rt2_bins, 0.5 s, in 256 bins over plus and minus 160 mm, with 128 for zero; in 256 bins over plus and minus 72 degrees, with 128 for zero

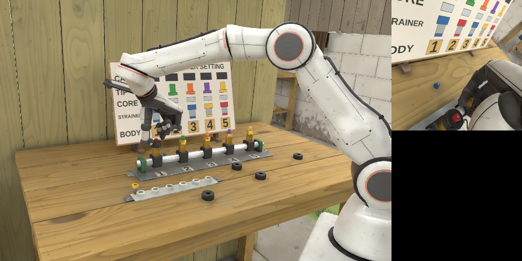R 711 -32 101, 0 -3 -100, 2 -100 3, 27, tips 23 33 155, 24 101 156, 9 62 105, -14 58 94, -30 55 85. Base. Camera 77 825 467, 48 -83 -29, -86 -51 5

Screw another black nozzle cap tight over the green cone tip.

0 106 134 153 128 128 155 204 128 128 128 128 128 128 128 128 128 128 128 128 128 128 128 128 128 128
